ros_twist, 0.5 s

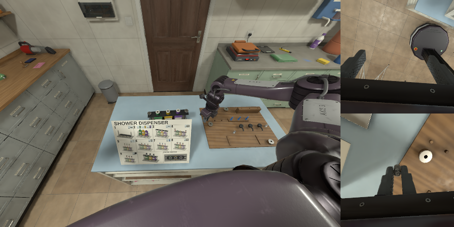R 468 -378 131, 0 0 -100, 32 -95 0, 13. L 326 483 458, 0 0 -100, 0 -100 0, 110. Base. Head -17 52. Camera 127 -22 753, 59 -18 -79, -30 -95 0

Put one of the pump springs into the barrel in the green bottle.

right_twist: {linear: {x: 0.107, y: 0.212, z: 0.088}, angular: {x: 0.00, y: 0.00, z: 0.00}}
right_gripper: {position: 0.000}
left_twist: {linear: {x: 0.000, y: 0.001, z: 0.000}, angular: {x: 0.00, y: 0.00, z: 0.00}}
left_gripper: {position: 0.110}
cmd_vel: {linear: {x: 0.000, y: 0.000}, angular: {z: 0.000}}
head: {pan: 0.00, tilt: 0.00}
